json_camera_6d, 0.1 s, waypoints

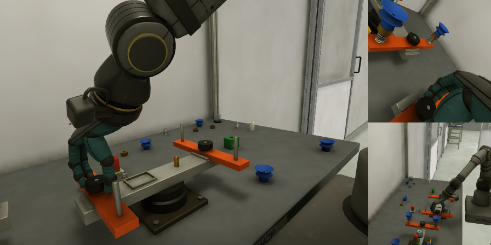R -130 90 316, 7 97 23, -85 -6 53, 38, tips 13 13 104, 18 65 105, 3 64 106. Base. Camera 247, -6 -97 -23
{"arm": {"position": [-0.130, 0.090, 0.316], "rotation": [-0.524, 0.234, -0.819, -0.849, -0.061, 0.525], "gripper": 0.038, "thumb": [0.013, 0.013, 0.104], "index": [0.018, 0.065, 0.105], "middle": [0.003, 0.064, 0.106]}, "base": [0.000, 0.000, 0.000]}

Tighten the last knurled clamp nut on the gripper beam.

{"arm": {"position": [-0.131, 0.088, 0.316], "rotation": [-0.094, 0.239, -0.967, -0.993, 0.043, 0.107], "gripper": 0.038, "thumb": [0.013, 0.013, 0.105], "index": [0.018, 0.065, 0.105], "middle": [0.003, 0.064, 0.105]}, "base": [0.000, 0.000, 0.001]}
